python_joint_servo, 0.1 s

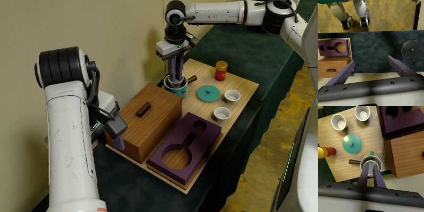R joints 99 45 -101 69 -82 89 -127, 564 -348 94, 0 0 -100, 50 87 0, 17. L joints 123 32 -97 80 -64 105 -130, 480 180 297, 0 0 -100, 0 100 0, 128. Torso joints 249. Base. Camera 208 391 814, 35 -59 -73, -88 -47 -4
right.servo_j([1.731, 0.788, -1.755, 1.200, -1.438, 1.548, -2.218])
right.gripper.move(0.017)
left.servo_j([2.148, 0.556, -1.701, 1.397, -1.114, 1.828, -2.272])
left.gripper.move(0.128)
torso.move(0.249)
base.move(0.000, 0.000, 0.000)

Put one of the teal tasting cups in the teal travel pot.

right.servo_j([1.704, 0.788, -1.795, 1.207, -1.435, 1.483, -2.216])
right.gripper.move(0.020)
